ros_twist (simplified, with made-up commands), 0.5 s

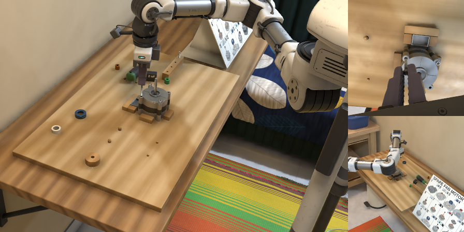R 695 107 145, 0 0 -100, 56 -83 0, 8. Base. Camera -33 1008 898, 44 -66 -60, -79 -61 9

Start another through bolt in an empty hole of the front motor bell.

twist: {linear: {x: 0.000, y: 0.001, z: -0.024}, angular: {x: 0.00, y: 0.00, z: 0.00}}
gripper: {position: 0.000}
cmd_vel: {linear: {x: 0.000, y: 0.000}, angular: {z: 0.000}}
